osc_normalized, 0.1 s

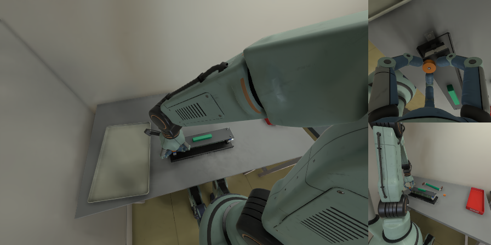R 259 187 83, 0 1 -100, 57 -82 0, 31, tips 0 -24 133, 20 12 133, -20 11 133. Base. Head -14 56. Camera 51 193 591, 54 -14 -83, -24 -97 0

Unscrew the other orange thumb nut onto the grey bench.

[0.000, 0.000, 0.000, -0.001, 0.000, -0.331, 0.56, 0.000, 0.000, 0.000, 0.000, 0.000, 0.000, 0.000, 0.000, 0.000, 0.000, 0.000, 0.000, 0.000, 0.000]
